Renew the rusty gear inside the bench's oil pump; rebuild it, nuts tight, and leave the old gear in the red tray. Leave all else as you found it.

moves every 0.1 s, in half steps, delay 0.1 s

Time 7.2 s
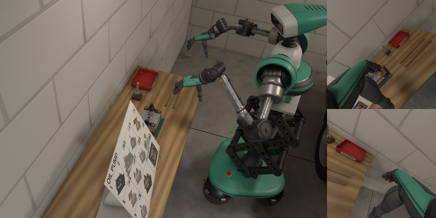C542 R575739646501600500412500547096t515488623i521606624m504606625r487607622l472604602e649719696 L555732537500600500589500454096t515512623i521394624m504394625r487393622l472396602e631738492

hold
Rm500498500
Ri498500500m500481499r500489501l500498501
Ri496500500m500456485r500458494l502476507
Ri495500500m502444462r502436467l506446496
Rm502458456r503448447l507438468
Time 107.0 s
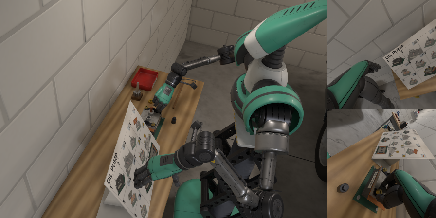C542 R524762539472595512462501408001t513534623i516556624m506544568r490540560l479539555e609718608 L518698389500600500600500492096t515512623i521394624m504394625r487393622l472396602e600708379

R500502500501476502500e495490508
R502502503501426502500t505518494m500500497r500501498l500501498
R503500505500400500500e459470515
R502498506499394498500
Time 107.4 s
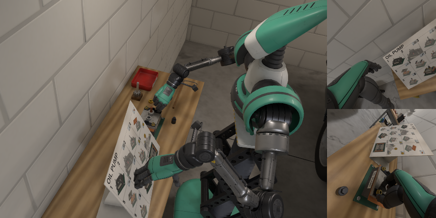C542 R524762539471595511469501405001t514534624i516556624m506544565r490541558l479540552e608717609 L518698389500600500600500492096t515512623i521394624m504394625r487393622l472396602e600708379

R502498506499392498500m500501498r499501499l500501499
R499498506500392500500
R499500506500392500500
R499498506500394500500e412490452
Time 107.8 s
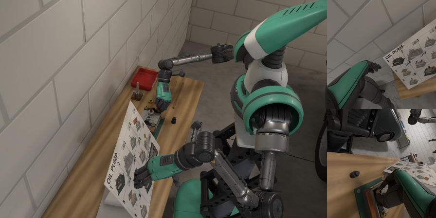C542 R524762540472595488542501409001t515535624i516557624m506545563r490542556l478542551e596715606 L518698389500600500600500492096t515512623i521394624m504394625r487393622l472396602e600708379

R499496503500422500500
R499496503502458499500
R501498502502484499500
hold
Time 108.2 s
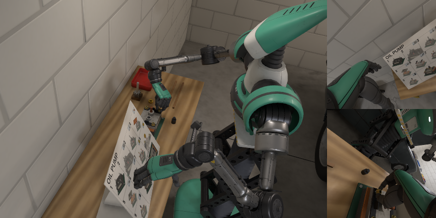C542 R524762540483595475583500445001t515535624i516557624m507545563r490542556l478542551e583714599 L518698389500600500600500492096t515512623i521394624m504394625r487393622l472396602e600708379

hold
hold
R500494500
R500490500
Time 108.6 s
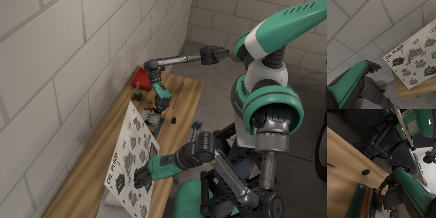C542 R524761540484595475584500446001t515535624i516557624m507545563r490542556l478542551e582714598 L518698389500600500600500492096t515512623i521394624m504394625r487393622l472396602e600708379

R500486500
R500488500
R500492500
hold
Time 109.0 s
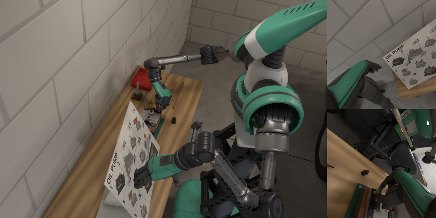C542 R524759540484595475584500446001t515535624i516557624m507545563r490542556l478542551e582713599 L518698389500600500600500492096t515512623i521394624m504394625r487393622l472396602e600708379

hold
hold
R497488509501514497500
R491482523502530496500
R486492540504554495500
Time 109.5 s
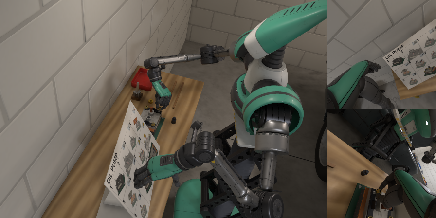C542 R524758540484596476583500444001t515535624i516557624m507545563r490542556l478542551e582713599 L518698389500600500600500492096t515512623i521394624m504394625r487393622l472396602e600708379

R481512555504572495500
R479538564503582498500
R477560563501584502500e568496539
R478574557501580504500
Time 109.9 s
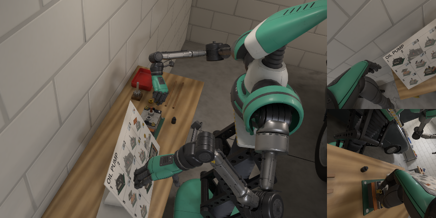C542 R520760551478597488549500413001t515535624i516557624m507545563r490542556l478542551e592712606 L518698389500600500600500492096t515512623i521394624m504394625r487393622l472396602e600708379

R480578554499570506500
R488570536499546506500
R493558519499524506500
R498540504499510503500
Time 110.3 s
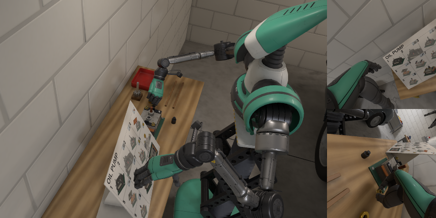C542 R516775562472596499504500400001t515535624i516557624m507545563r490542556l478542551e603713610 L518698389500600500600500492096t515512623i521394624m504394625r487393622l472396602e600708379

R500524500
R500510500
Rt502513495i502489496r500501500
Rt501504499i501496499
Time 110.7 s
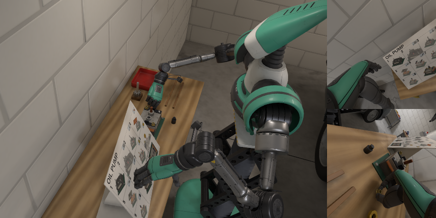C542 R516781563471596500499500400001t515535624i516557624m507545563r490542556l478542551e604715609 L518698389500600500600500492096t515512623i521394624m504394625r487393622l472396602e600708379

Rt500499500i500501500r500499500
Rt501498500r500499500
Rt500498500i499502500
Rt501497500i500502500
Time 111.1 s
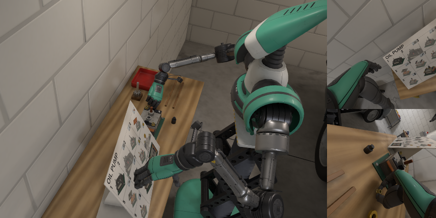C542 R516781563471596500499500400003t515534624i516559624m507545563r490542556l478542551e604715609 L518698389500600500600500492096t515512623i521394624m504394625r487393622l472396602e600708379

Rt501496500i500503500
Ri500503500
Rt501496501
hold
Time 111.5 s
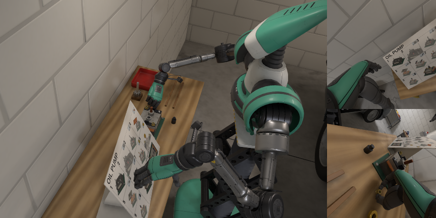C542 R516781563471596500499500400007t515531623i516561624m507545562r490541556l478542551e604715609 L518698389500600500600500492096t515512623i521394624m504394625r487393622l472396602e600708379

hold
R500484500t501497501
R499464498t500497501i499504501m500499512r500499510l501497509
R495442489499502498500t500504499i500499500m500498511r500499509l501497508
R492428477499504496500t500511497i501493498m500499506r500500505l501499505
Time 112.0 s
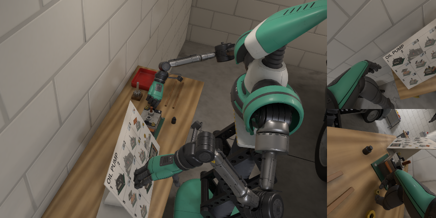C542 R516777562471596500499500400010t516528624i516563625m507544565r490541558l478541552e604714610 L518698389500600500600500492096t515512623i521394624m504394625r487393622l472396602e600708379

R487416461497506492500t499500500i500500501m500500502r500500502l500500502
R480410451498508489500i499503501m500500502r500500502
R476414437498510487500t500494502r500500502
R471428426497512485500r500500501
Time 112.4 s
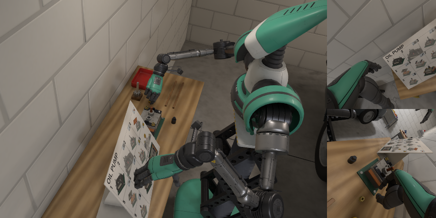C542 R513762556476597501495499400006t515532624i516563625m507543573r490540565l479539559e599711610 L518698389500600500600500492096t515512623i521394624m504394625r487393622l472396602e600708379

R467460412496514483500
R463490403497516481500
R462512398499518479500
R464520401499518479500
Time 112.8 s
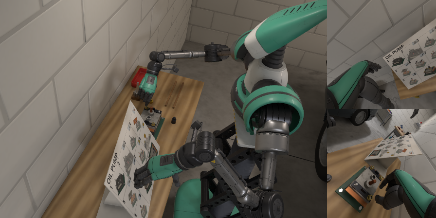C542 R507752538487599501485499401010t515529624i515565625m507543574r490540566l479539559e586713601 L518698389500600500600500492096t515512623i521394624m504394625r487393622l472396602e600708379

R471524419499516484500
R478522440498512489500
R488520467499506496500
R497516488
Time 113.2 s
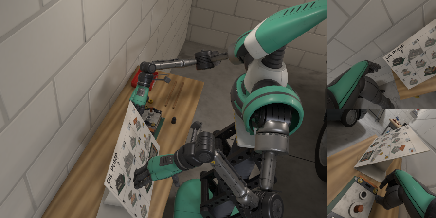C542 R501757521500600501474501403010t515529624i515565625m507543574r490540566l479539559e575716588 L518698389500600500600500492096t515512623i521394624m504394625r487393622l472396602e600708379

R499508498
hold
hold
hold
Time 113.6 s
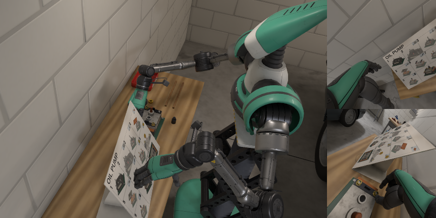C542 R500759520500600501473501404010t515529624i515565625m507543574r490540566l479539559e574717586 L518698389500600500600500492096t515512623i521394624m504394625r487393622l472396602e600708379

R500508500t500501500i500499500
R501516502
R501522502
R499520503t500503500i500498500
R500512500t500505500i501495500
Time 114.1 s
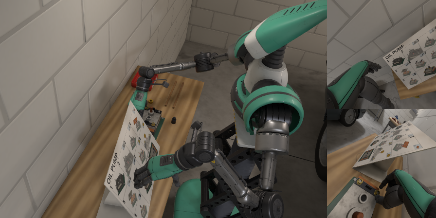C542 R500762520500600501473501404009t515530625i515564625m507543574r490540566l479539559e575717586 L518698389500600500600500492096t515512623i521394624m504394625r487393622l472396602e600708379

R500504500500498500500t500505500
Rt500501500i500499500
R500498500500492500500t500506498i500496498m500500499r500500499
R502500499500458500500t500507498i500495498m500500498r500500498l500500498
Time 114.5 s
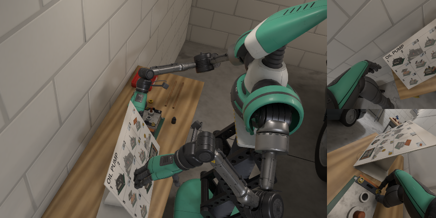C542 R500763520500600501474501403004t515533625i516560625m507543574r490540566l479539559e575718586 L518698389500600500600500492096t515512623i521394624m504394625r487393622l472396602e600708379

R501500497500420500500t500509497i501493498m500500497r500500497
R501500497500396500500i501493498m500500497r500500497l501500497
R502498496500398500500t501507498i501495499l501500499
R502498496500432500500t500502500i500499500m500500501r500500501l500500501
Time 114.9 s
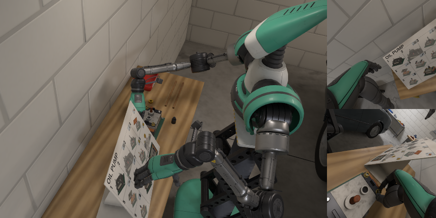C542 R500763520500600501520501402001t515534624i516558625m507543572r490540563l478539557e566713578 L518698389500600500600500492096t515512623i521394624m504394625r487393622l472396602e600708379

Rt500499500i500501500m500500502r500500502
R503500501500494500500t499499500i500502500
Rt499499500i500503500
hold
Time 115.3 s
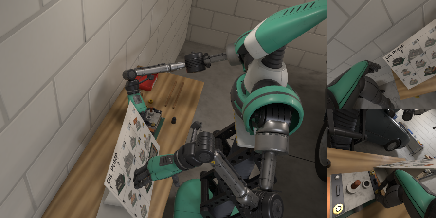C542 R501763520500600500549500413004t516532625i516559625m507543573r490540564l478539558e561709571 L518698389500600500600500492096t515512623i521394624m504394625r487393622l472396602e600708379

R500500500502500499500
Ri499500500
Ri500499500
R500500500500508500500
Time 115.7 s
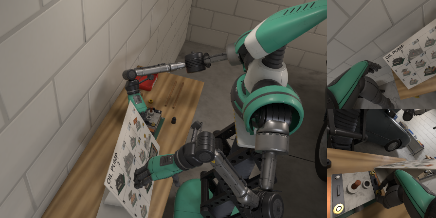C542 R501763520500600501549501413006t515531625i516561625m507543573r490540564l478539558e561709571 L518698389500600500600500492096t515512623i521394624m504394625r487393622l472396602e600708379

R497500499500544500500
R496502501500586500500t500500499e553536570
R498502504500610500500t499500499
R501500504498614501500
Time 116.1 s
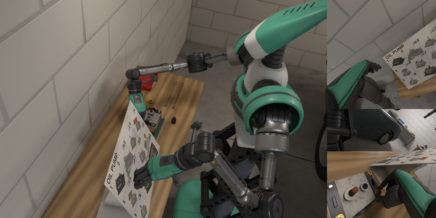C542 R500763520500600502522502402005t515531624i516560625m507543573r490540565l478539558e565712577 L518698389500600500600500492096t515512623i521394624m504394625r487393622l472396602e600708379

R501500502498616501500
R501500502498616501500t500499500
R500498500498614501500i499501500r500500501
R500498500499614503500i499502500l500500501
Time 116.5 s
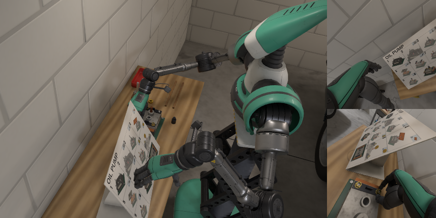C542 R500763520501600501444502417006t515531624i516560625m507543573r490540565l478539558e579719589 L518698389500600500600500492096t515512623i521394624m504394625r487393622l472396602e600708379

R501500502501616502500
R501500502501608502500t500502501i500499501m499500501r500500501l501500501
R500498500501570502500t501499501i500497501
Ri500496500
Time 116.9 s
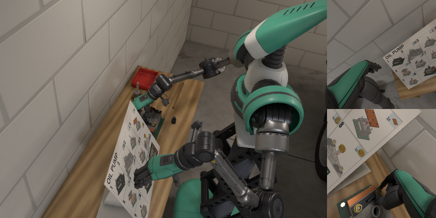C542 R500763521500600500402500481007t513530624i515562625m507543573r490540566l478539559e584726584 L518698389500600500600500492096t515512623i521394624m504394625r487393622l472396602e600708379

Rt504509498i501493498r500500499
R502502499502492499500t504518495i502486495m500500497r500500497l500500498
R501502497502452499500t505524492i503482492
R501502494501410497500t505520493m500500497r500500497l501500497
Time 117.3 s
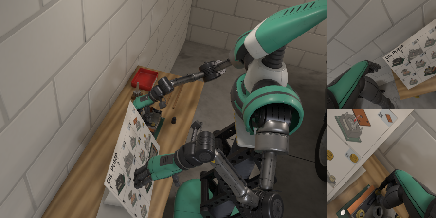C542 R500763521500600501400500491002t511533624i516556625m506543573r490540565l479539559e584728583 L518698389500600500600500492096t515512623i521394624m504394625r487393622l472396602e600708379

R501500494499386498500t505514496i502486494m500500497r500500497
R502500492497382499500t506514496i503483493m500500497l501501497
R505500490497380499500t505512496m500500497r500500497
R510500486499380498500t505511496i503485494m500500497l500500498
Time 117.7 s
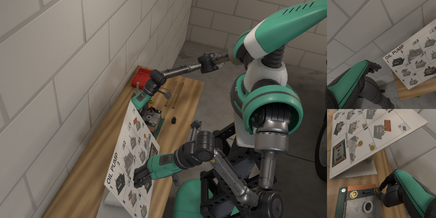C542 R499763522500600502429501430000t512542622i516555624m506544569r490540561l479539556e581720591 L517698389500600500600500492096t515512623i521394624m504394625r487393622l472396602e600708379

R515500486499378498500t503508497i502488495m500500497r500501497l500500498
R517500486499376496500t502506498i502492497m500500497l500500498
R523500487499372496500t500493503i499505502m500500506r500500504l500499504
R528500489499374496500t501491502i499509502l500499505
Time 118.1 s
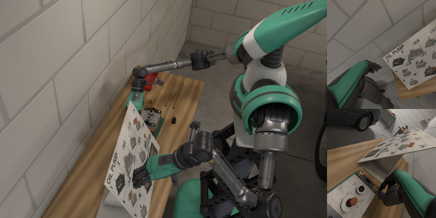C542 R497763521499600501503501400000t515543622i517552624m506544566r490541558l479540553e568712582 L517698389501600500600499492096t515512623i521394624m504394625r487393622l472396602e600708379

R531498492499410496500t501489502i498516502m500500506
R530498495501456494500i497521503m500500503r500500502
Ri497521503m500500502r500500503l500500502
Ri500503500r500500502
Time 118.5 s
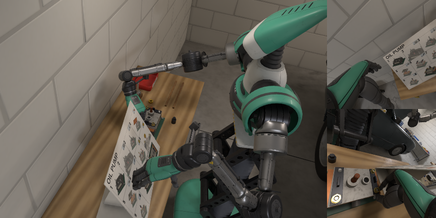C542 R500763519500600500560500420007t515531624i515563625m506544573r490540563l479539558e558705567 L517698388500600500600500492096t515512623i521394624m504394625r487393622l472396602e600708379

R497502502500536500500i500496500r500500502
R493502500502584499500i501494500
R498500504500614500500i500496500
R503498505500622500500
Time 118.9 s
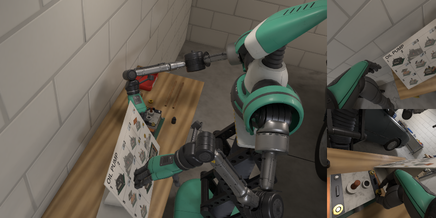C542 R500764520500600502538501408010t515530625i515566626m506544574r490540566l479539559e562709574 L517698389500600500600500492096t515512623i521394624m504394625r487393622l472396602e600708379

R505498504498620501500
R501498502498616501500
R498500501498614501500
R498500501498614501500
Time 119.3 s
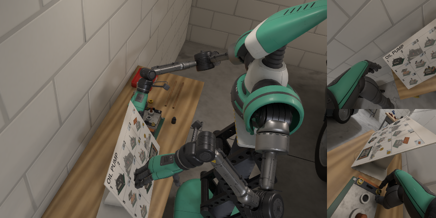C542 R501763521501600502457502410009t515530625i515564626m506544574r490540566l479539559e576717589 L518697389500600500600500492096t515512623i521394624m504394625r487393622l472396602e600708379

R500500500498616501500
R501498502501618502500i500499500
R500498500501592502500t501508498i501491498m500500499r500500499
R500498500501546502500t501510497i501490497m500500497r500500497l501501498
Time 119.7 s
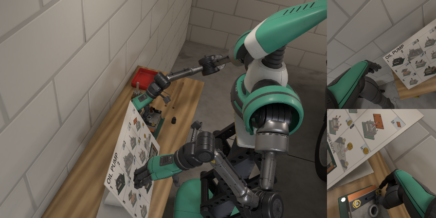C542 R500763521501600500405501468009t515530625i515564626m506544574r490540566l479539559e583724587 L518698389500600500600500492096t515512623i521394624m504394625r487393622l472396602e600708379

R499500498t502511497i501490497l501500497
Rt503511497i501493498m500500497r500500497l501500497
R499502496502470499500t504511498i501493498m500500497r500500497l500500498
R501502494502424499500t504511497i501492497m500500497l500501498
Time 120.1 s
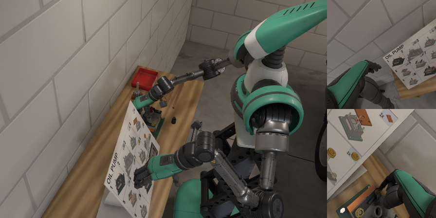C542 R500763521500600500401500488001t512534623i516556624m506544571r491540563l479539557e584726584 L518698389500600500600500492096t515512623i521394624m504394625r487393622l472396602e600708379

R501500494500392500500t505512497i502490497m500500497r500501497l500501498
R501500494497386499500i502488496m500500497l500501498
R502500492499388498500t503512496i503486494m500500497r499501497l500501498
R507500488499388498500t501512496i503484493m500500497l500501498
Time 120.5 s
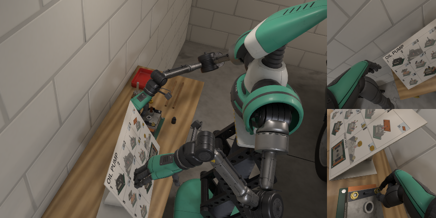C542 R499763522500600501427501432000t514538623i516557625m506544567r491541560l479540554e581719591 L518697389500600500600500492096t515512623i521394624m504394625r487393622l472396602e600708379

R510500486499384498500t501511496i503483493m500500497l500501498
R517500486499380498500t503511496i503485494m500501498r500501498
R521500489501376497500t502509496m500501498l500501499
R527500490501372494500t502510496i502486494r500501499
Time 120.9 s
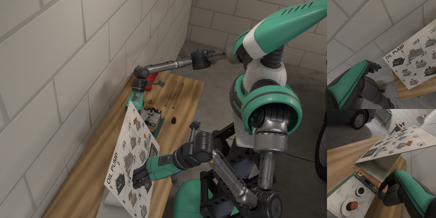C542 R497763521498600501496501400000t515544621i517553624m506544564r490541557l478541552e569712584 L517698389501600500600499492096t515512623i521394624m504394625r487393622l472396602e600708379

R523498495502386496500i502490496r500501500
R517500504502430496500t503502499i501496498m500499503r500500503l500499502
Rt504489503i499507501m500499506r500497504l500498503
Rt503481506i497514503m500499510r500499505l500498505
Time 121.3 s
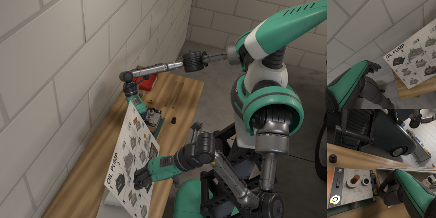C542 R500763518500600500564500423000t512549619i518550623m506545563r490542557l478542552e557704566 L518698388500600500600500492096t515512623i521394624m504394625r487393622l472396602e601708379

R503502512502498499500t504478505i498515503r500499504l500499503
Rt506478505i499509502m500500505r500500503
Rt507486502i500503500r500500502l500500502
Rt501498500r500500502
